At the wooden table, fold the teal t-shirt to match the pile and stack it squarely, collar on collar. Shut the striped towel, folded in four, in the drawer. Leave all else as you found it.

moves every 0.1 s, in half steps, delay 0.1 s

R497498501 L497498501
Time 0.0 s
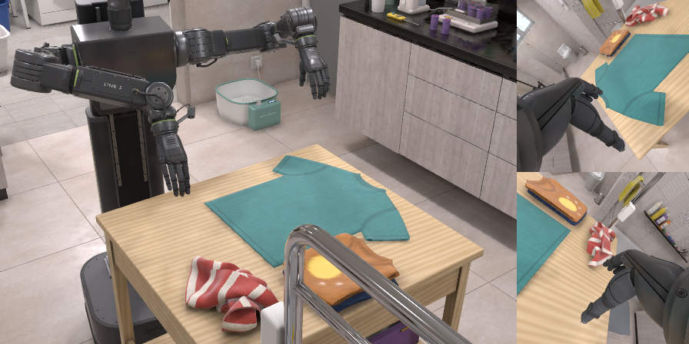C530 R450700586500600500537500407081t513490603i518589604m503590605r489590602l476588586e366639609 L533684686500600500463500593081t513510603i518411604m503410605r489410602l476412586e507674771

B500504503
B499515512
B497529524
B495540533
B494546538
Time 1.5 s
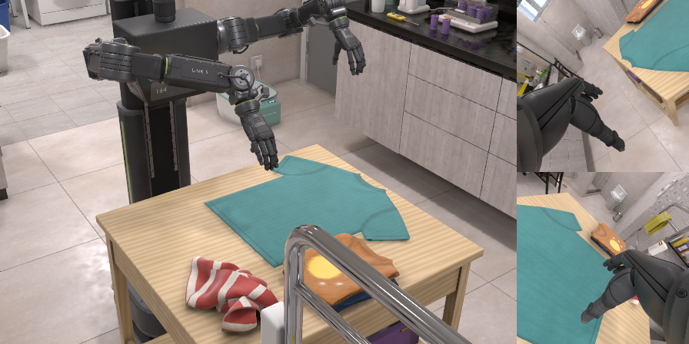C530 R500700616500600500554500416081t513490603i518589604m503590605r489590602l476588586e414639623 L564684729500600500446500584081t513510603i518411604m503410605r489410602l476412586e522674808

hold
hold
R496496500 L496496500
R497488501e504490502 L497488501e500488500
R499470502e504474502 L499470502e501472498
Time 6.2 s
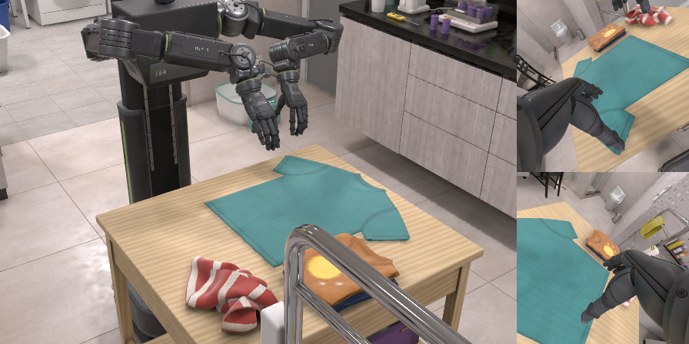C530 R501687616500600500554500416081t513490603i518589604m503590605r489590602l476588586e414625624 L515703668478598498448490585081t513510603i518411604m503410605r489410602l476412586e550667756

L507518513505490482500e510440481
L514518516504488484500e508442489
L521516520504488484500e505442491
L523514521503488486500e503448495
L525510522503488486500e504454497
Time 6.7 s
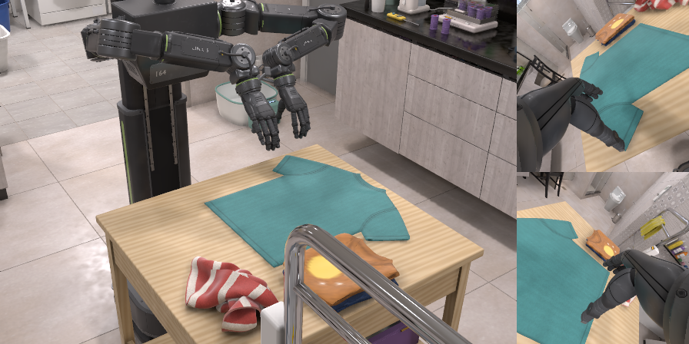C530 R501687616500600500554500416081t513490603i518589604m503590605r489590602l476588586e414625624 L517707670488599499442494581081t513510603i518411604m503410605r489410602l476412586e552655752

Re502500501 L525508522502488488500e500458500
L526506520501488489500e499462502
L522504518503490490500e501466503
L518502516502490492500e501472503
L515502515501492494500e499478502
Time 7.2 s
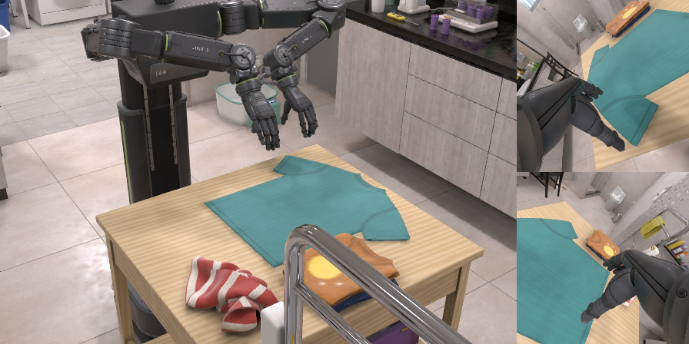C530 R501687616500600500554500416081t513490603i518589604m503590605r489590602l476588586e414625624 L523709674496600499435498576081t513510603i518411604m503410605r489410602l476412586e552647753

L511500510500494496500e498484499
L507500508
hold
hold
L497498501501500498500
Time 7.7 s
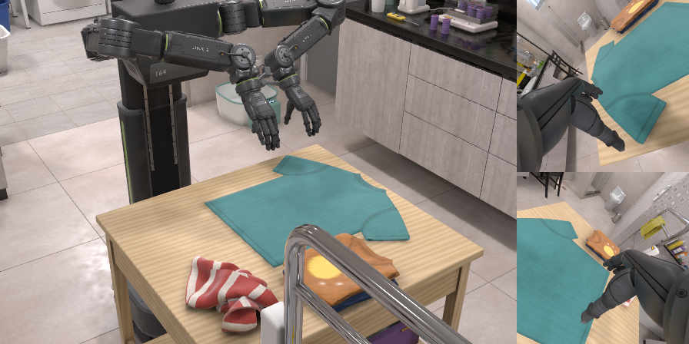C530 R501687616500600500554500416081t513490603i518589604m503590605r489590602l476588586e414625624 L526709677499600500432500574081t513510603i518411604m503410605r489410602l476412586e552644754

hold
hold
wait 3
L495498502
hold
hold
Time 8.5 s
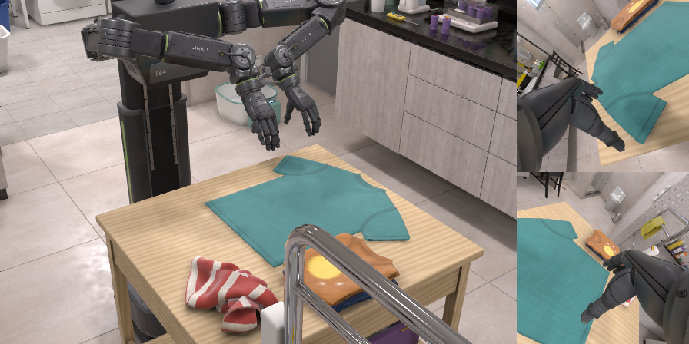C530 R501687616500600500554500416081t513490603i518589604m503590605r489590602l476588586e414625624 L526709677500600500432500574081t513510603i518411604m503410605r489410602l476412586e552644753

hold
R493504501t500502501i500498501m500498500r500498500l500499501 L497500501t500498501i500502501m500502500r500502500l500501501
R486512502t500506502i500497501r500495500l500497502 L497504501t500494502i500503501r500505500l500503502
R481518501t500521504i500489503m500494501 L496508500t500479504i500511503m500506501
R477524501t500502501i500496501m500496500r500497500 L495510502t500498501i500504501m500504500r500503500
R474530502t500500499i500497500m500496500r500497500l500497501 L493512501t500500499i500503500m500504500r500503500l500503502
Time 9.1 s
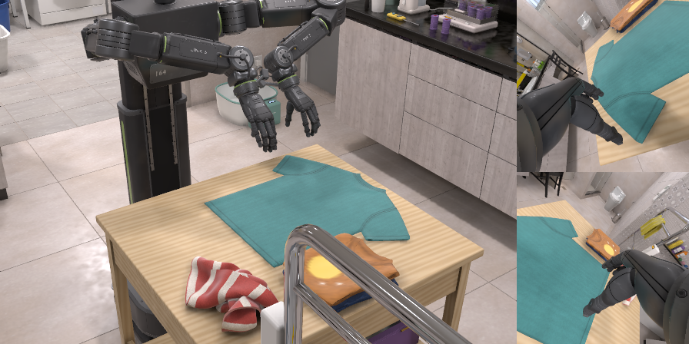C530 R499689616500600500554500416070t512501606i518582606m503586606r490585602l476585587e413625623 L525710677500600500432500574070t513499606i518418606m503414606r490415602l476415587e552644753

R470534502t500497500i500502500m500500499r500496500l500496502 L493514501500498500500t500501500i500499500m500501500r500504500l500504502
R467538503t500518501i500493501m500496500r500496500 L493518501t500480501i500508501m500505500r500504500
R463542501t500500499i500498499m500496500r500496500l501500500 L493520501t500500499i500502499r500504500
R461546502t500496498m500495500r500496500l501498501 L494520499t500506498i500500499m500504500r500504500l500503501
R458548503t500492498i500501499m500495500r500495500l500497501 L493522501t500509498i500498499m500505500r500505500l500503501
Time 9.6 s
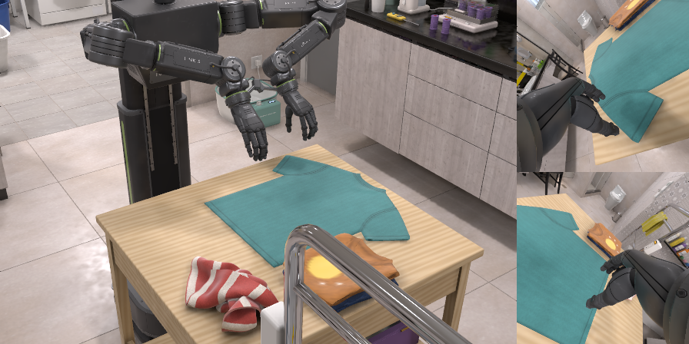C530 R493696617500600500554500416062t513505606i518578606m503580605r490580602l477582589e410628621 L524714677500600500432500573060t513494606i518423606m503420605r490420602l476419589e552646751

R458552503t500500499i500497500m500495500r500496500l500498501 L493524501498498499500t500501499i500503500m500505500r500505500
R457552505t500503500i500495500m500495500r500495500l500498501 L493524501i500503500m500505500r500505500l500505502
R455554504t500504500m500495500r500496500l500495502e476520490 L493524501t500497500i500503500m500504500r500504500
R453556503t500504500i500496500m500495500r500495500l500496501 L493526501500498500500t500496500i500505500m500505500r500505500l501506501e500506479
R453554503t500504500i500495500m500495500l500496501 L491526500t500496500i500503500m500504500
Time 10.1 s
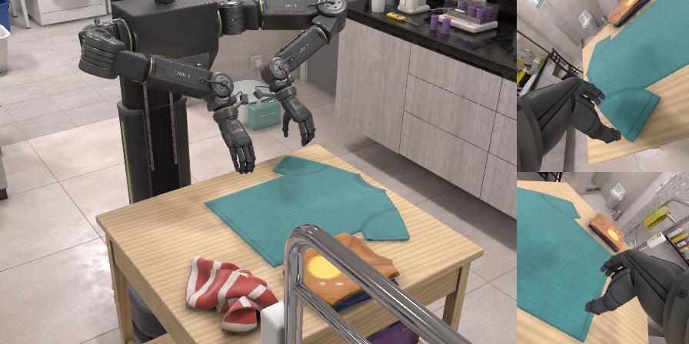C530 R485707617500600500554500416058t513503605i518574605m503573605r490573602l477576591e405633618 L524719676500600500431500572060t513498605i518424606m504427606r490427602l476425592e553648749

R453554503t500504500m500495500r500495500l500496500 L491526500t500494500i500504500m500505500r500505500l500504500
R455554504t500504500i500496500m500496500l500498499 L491524500t500496500m500504500l500503500
R458552503t500504500i500495500m500495500r500495500 L493524501500498500500t500494500i500505500m500505500r500505500l500504500
R460550504t500504500i500495500 L495522502t500496500l500504500
R461548502t500504500i500495500m500495500r500495500l499497500 L495522502t500496500i500505500m500505500r500505500l500504500
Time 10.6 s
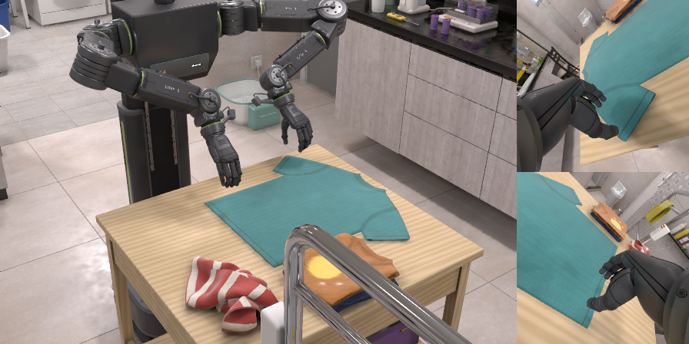C530 R477718617500600500554500416045t513509605i518567605m504565605r490566602l477570592e400639616 L522724676500600500430500572045t513490605i518431606m504434606r490434602l477432592e553650746

R464544504t500504500i500495500l500494500 L493520501t500496500i500505500l500504500
R467540503t500504500i500495500m500495500r500495500 L493518501t500496500i500506500m500505500r500505500l500504500
R470536502t500505500i500495500l500496500e484518496 L493516501t500495500i500506500l500504500
R471532503t500505500l500496500e486516497 L495514502t500495500i500505500
R476526503t500505500l500496500e492510498 L497512501500498500500t500495500
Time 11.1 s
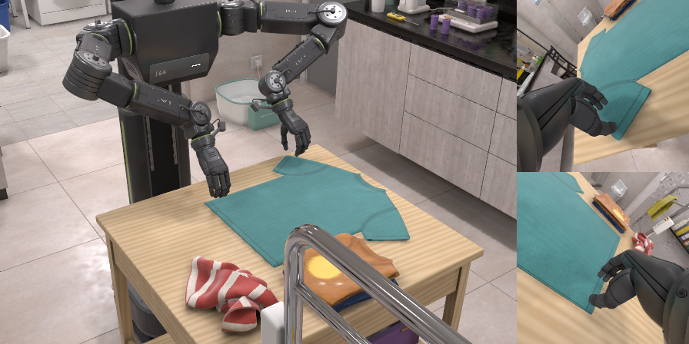C530 R470726617500600500554500416031t513515605i518559605m504559605r490560602l477564592e395644615 L521728676500600500430500571032t513484605i518439606m504441606r490441602l477439592e552652744

R480522503t500504499i500498499m500499499e494514499 L497510501t500494499i500505499m500502499
R486514502t501510498i500495499m500497499 Lt500498500i500501500m500501500
Rt500501500i500501500m499500500
Rm500501501 Lm500499500
Li500499500
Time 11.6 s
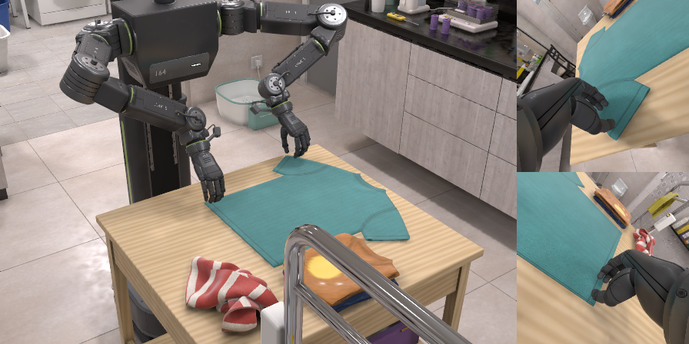C530 R467730618500600500554500416022t513522604i518557605m503557605r490559602l477561592e394646615 L521730676500600500429500571025t513480605i518442606m504442605r490441602l477439592e552653742

Ri500501500
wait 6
R499502502 L497502501
R499506502 L497508501
R499512502 L497512501
R501516503 L499516502
R501520503 L499520502
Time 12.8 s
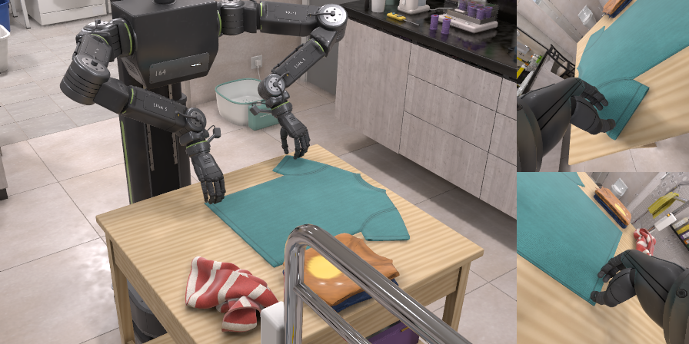C530 R468731618500600500554500416026t513520604i518559605m504558605r490559602l477561592e394647615 L521731676500600500429500571026t513480605i518441606m504441605r490441602l477439592e552654742

R501520503 L499520502
R502518501 L499518502
R500514500 L497514501
L497508501
R499504502
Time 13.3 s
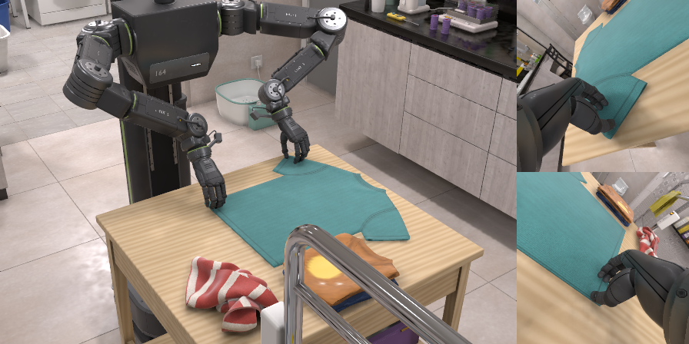C530 R468734618500600500554500416026t513520604i518559605m504558605r490559602l477561592e395650615 L521735676500600500429500571026t513480605i518441606m504441605r490441602l477439592e552656741

hold
hold
R501500498t500502500i500498500m500498500r500497500l500498500 L500502500t500498499i500503499m500502500r500502500l500502500
Rt501508498i500497499m500498499r500494500l500494500 L503502499t501490498i500506499r500506500l500506500
R502500496t502523492i500489497m500494498 L504502497t502476492i500513496m500505498
R503500495t504536482i499481493m500490496r500496500l500496500 L505500496t504465483i499519493m500509496
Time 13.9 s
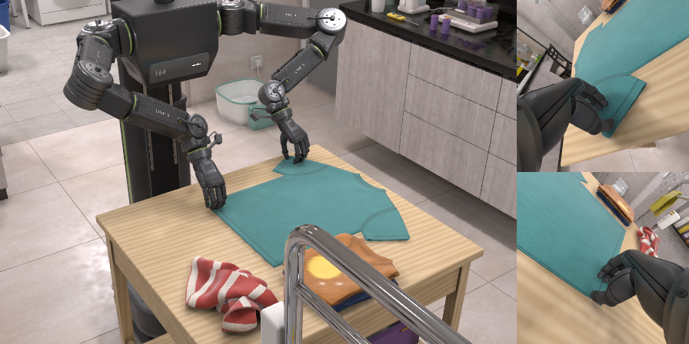C530 R468735618500600500554500416022t513522604i518557605m504557605r490557602l477558592e395650615 L521735676500600500429500571022t513477604i518443605m504443605r490443602l477442592e552656741

R503500495t505534479i499480492m500489496 L505500496t505466479i499520491m500511496r500503500l500503500
R503498495t504524485m500491497r500497500l500498500 L503498495t505475483i499518492r500503500l500503500
R502498496t504522486i500481492m500493498r500497500l500497500 L502498496t506476484m500506498r500503500l500503500
R502498496i501480492m501492498r500496500l500496500 L502498496t506476484i500521491m500507498r500503500l500503500
R503500495t505523484i501478491m501491497l500496500 L502498496i494519492m501508498r500503500l500503500
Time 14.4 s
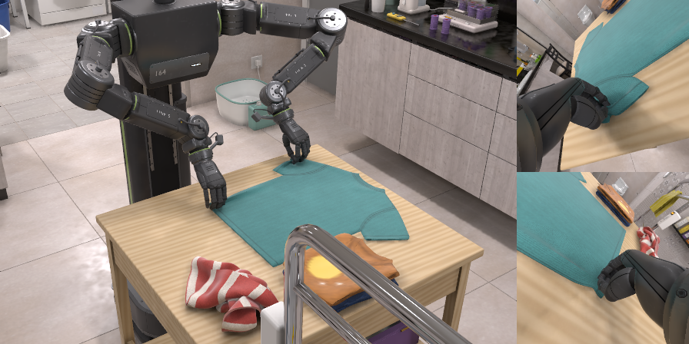C530 R469735617500600500554500416000t513542598i516552604m503549602r490552602l477554592e396650615 L522735675500600500429500571000t513457598i520450604m503451602r490449602l477447592e552656741

Rt505524483r500497500l500497500 L502498496t504480486m501509497r500503500l500503500
R500500496i501477490m500490496r500497500l500497500 L502500496t506479485i497522490m501510496r500503500l500503500
Rt505525482m500490496r500497500l500497500 L501500498t506478484i498522489m501511496r500503500l500503500
R498500499t505525482i498478490m500489496r500497500 Li498523489
Rt506526481l500498500 Lt506477483m501511495r500502500l500502500
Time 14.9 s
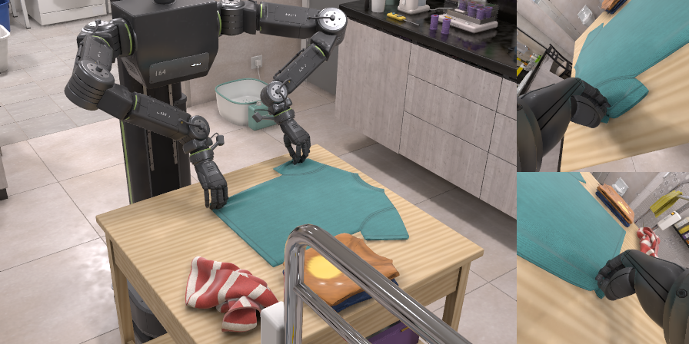C530 R470735616500600500554500416000t513543599i519548604m503548604r490546602l477547592e396650615 L523735674500600500429500571000t512455598i519452605m503450604r490454602l477453592e552656741

Ri498478489m501489495
Rt506527481m502488495r500498500l500498500 Lt506476483i498524488m500512495
Rt506527480i499477488 Lr500501500l500501500
Rm500487494 Li498525487
Rt506527479r500499500 Lt507476482m502513494r500502500l500502500
Rl501499500 Lt507475481
